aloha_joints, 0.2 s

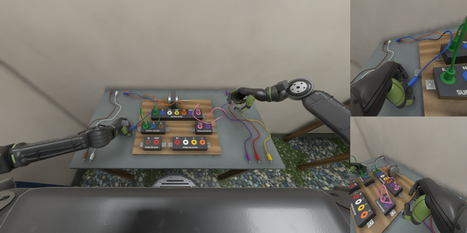R joints 32 71 -36 103 111 -55 0, 434 -259 152, -25 54 -81, 91 42 0, 12, tips 17 28 107, 17 66 108, 7 43 74, -10 40 66, -21 39 59. L joints 44 70 -85 125 8 -53 113, 400 245 -3, 13 -33 -94, -93 -38 0, 14, tips 17 -27 106, 17 -68 108, 6 -43 75, -10 -40 66, -22 -39 60. Torso joints 427. Base. Head 0 56. Camera 92 0 584, 56 0 -83, 0 -100 0
[0.762, 1.219, -1.488, 2.178, 0.145, -0.930, 1.978, 0.14, 0.017, -0.027, 0.106, 0.017, -0.068, 0.108, 0.006, -0.043, 0.075, -0.010, -0.040, 0.066, -0.022, -0.039, 0.060, 0.566, 1.238, -0.623, 1.789, 1.930, -0.969, -0.007, 0.12, 0.017, 0.028, 0.107, 0.017, 0.066, 0.108, 0.007, 0.043, 0.074, -0.010, 0.040, 0.066, -0.021, 0.039, 0.059, 0.427, 0.000, 0.000, 0.000, 0.002, 0.979]

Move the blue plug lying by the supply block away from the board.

[0.760, 1.210, -1.485, 2.181, 0.144, -0.949, 1.987, 0.15, 0.017, -0.026, 0.107, 0.017, -0.068, 0.108, 0.006, -0.043, 0.075, -0.010, -0.041, 0.066, -0.021, -0.039, 0.060, 0.566, 1.238, -0.623, 1.789, 1.930, -0.969, -0.007, 0.12, 0.017, 0.028, 0.107, 0.018, 0.065, 0.108, 0.006, 0.043, 0.074, -0.010, 0.041, 0.066, -0.021, 0.039, 0.059, 0.427, 0.000, 0.000, 0.000, 0.002, 0.976]
